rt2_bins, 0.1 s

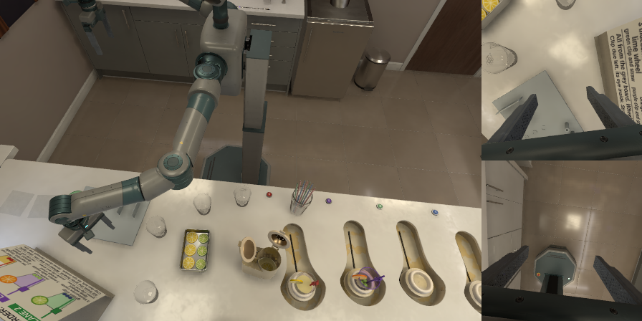R 623 0 395, 0 0 -100, 0 -100 0, 128. L 385 846 181, 0 0 -100, 43 90 0, 96. Base. Camera -159 1107 1202, 6 -55 -83, -99 -13 1

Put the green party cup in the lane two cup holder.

0 128 128 128 128 128 128 0 128 128 128 128 128 128 63 134 120 118
